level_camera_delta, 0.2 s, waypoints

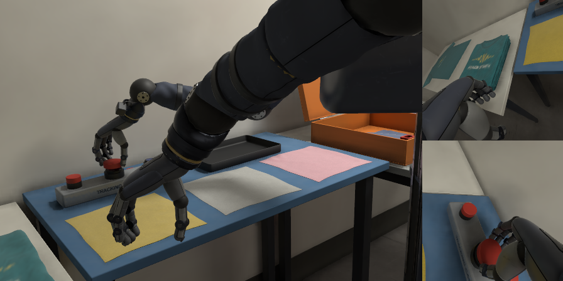R -299 355 1134, -2 100 0, -97 -2 25, 47, tips 15 14 124, 21 76 125, 4 77 125, -13 68 121, -28 71 109. L -101 298 584, 0 100 0, 98 0 -21, 57, tips 15 -10 124, 21 -83 126, 4 -83 125, -13 -83 122, -28 -85 109. Base. Camera 441, -1 26 96, 100 6 0

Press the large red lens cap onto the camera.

R501505499500501500485t502534491i500480495m501487497r500497499l500500500 L500500500499499500501t500501500i500500500m500500500r500500500l500500500 B500500500
